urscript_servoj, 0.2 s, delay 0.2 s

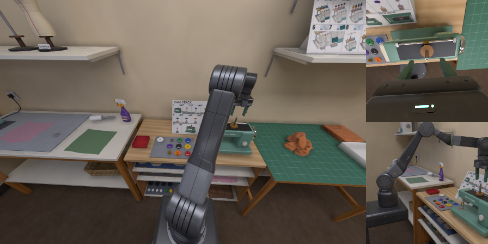R joints 24 47 50 0 84 -24, 612 -314 321, 0 0 -100, 2 -100 0, 68. Torso joints 482. Base. Camera -81 4 777, 79 5 -62, 7 -100 0
servoj([0.4127, 0.8124, 0.8681, -0.0029, 1.4633, -0.4276])
rq_move(98)
set_torso([0.482])
set_base([0.000, 0.000, 0.0000])

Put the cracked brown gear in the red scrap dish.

servoj([0.4119, 0.8327, 0.9096, -0.0036, 1.4006, -0.4265])
set_base([0.000, 0.000, -0.0001])
